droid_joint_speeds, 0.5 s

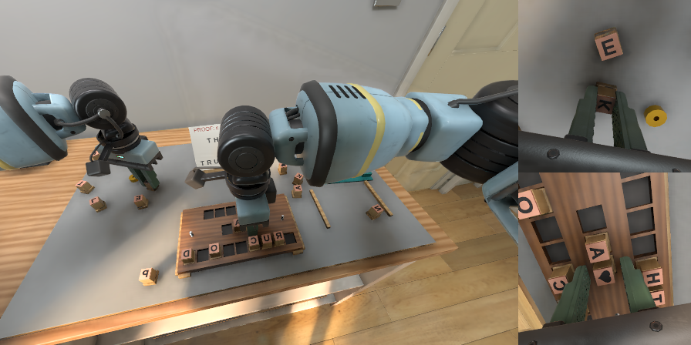R joints 129 12 -93 106 95 -86 -7, 415 18 864, 0 0 -100, 98 19 0, 34. L joints 127 51 -95 101 -87 89 -143, 529 279 857, -1 0 -100, 22 98 0, 17. Torso joints 322. Base. Head 0 47. Camera 220 0 1222, 68 0 -73, 0 -100 0

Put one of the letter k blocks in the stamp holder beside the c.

[0.05, 0.01, 0.06, -0.01, 0.07, -0.06, -0.04, 0.69, 0.08, -0.01, 0.03, 0.00, 0.07, 0.08, 0.04, 1.00, 0.000, 0.000, 0.000, 0.000, 0.00, 0.00]
